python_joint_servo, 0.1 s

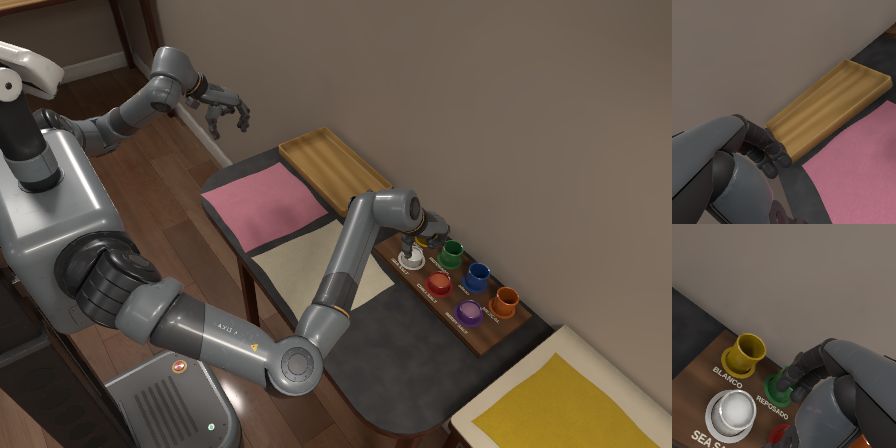R joints 40 55 -31 96 43 -73 38, 682 -296 110, 2 -2 -100, 100 -4 2, 54, tips 17 11 124, 27 82 125, 6 82 124, -13 40 67. L joints 21 47 -9 144 41 -109 48, 472 215 195, 0 -1 -100, -100 1 0, 54, tips 17 -12 124, 27 -82 125, 6 -82 125, -13 -41 67. Torso joints 597. Base. Camera 78 -755 965, 42 53 -74, 82 -58 4
right.servo_j([0.698, 0.952, -0.541, 1.684, 0.750, -1.274, 0.665])
right.gripper.move(0.054)
right.move_thumb(0.017, 0.011, 0.124)
right.move_index(0.027, 0.082, 0.125)
right.move_middle(0.006, 0.082, 0.124)
right.move_ring(-0.013, 0.040, 0.067)
left.servo_j([0.368, 0.823, -0.150, 2.510, 0.717, -1.896, 0.834])
left.gripper.move(0.054)
left.move_thumb(0.017, -0.012, 0.124)
left.move_index(0.027, -0.082, 0.125)
left.move_middle(0.006, -0.082, 0.125)
left.move_ring(-0.013, -0.041, 0.067)
torso.move(0.597)
base.move(0.000, 0.000, 0.000)

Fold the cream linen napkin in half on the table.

right.servo_j([0.607, 1.003, -0.499, 1.836, 0.748, -1.315, 0.725])
right.move_middle(0.006, 0.081, 0.124)
left.servo_j([0.455, 0.805, -0.366, 2.487, 0.615, -1.868, 0.947])
left.move_thumb(0.017, -0.011, 0.124)
